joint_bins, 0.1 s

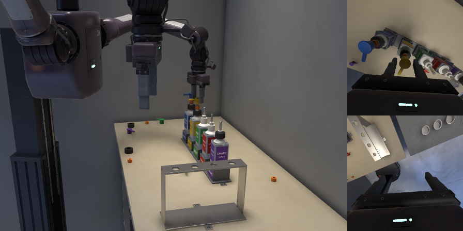R joints 4 136 3 114 -74 44 120, 376 -400 450, 0 0 -100, 0 -100 0, 110. L joints 116 62 -128 95 -75 11 -21, 480 383 245, 0 0 -100, 62 -79 0, 44. Torso joints 819. Base. Camera 489 -1134 634, -7 95 -29, 100 8 1

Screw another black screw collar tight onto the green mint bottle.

128 128 128 128 128 128 128 255 131 128 129 128 124 129 128 103 128 128 128 128
